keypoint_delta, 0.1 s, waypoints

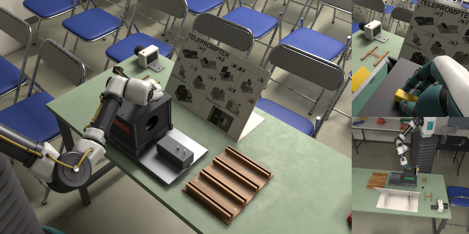R -118 859 989, -33 89 33, 61 -7 79, 9, tips 15 32 124, 21 58 126, 1 56 124, -9 40 59, -21 39 54. Base. Camera 1067, 0 69 72, 100 0 0

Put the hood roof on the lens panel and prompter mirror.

R501501499503499508492500493t501519490i499493495m502496495r500500500l501500500 B500500500
